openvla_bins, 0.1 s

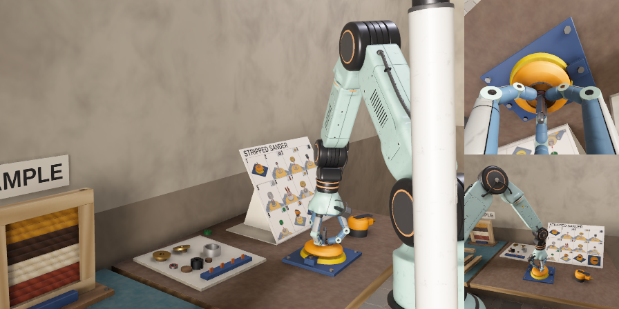R 249 243 1321, -3 98 18, -99 -5 10, 16, tips 0 -17 131, 13 8 131, -13 7 131. Base. Camera 1365, 3 -98 -18

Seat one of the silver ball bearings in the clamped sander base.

128 128 128 128 128 128 1 128 128 128 128 128 128 128 128 128 128 128 128
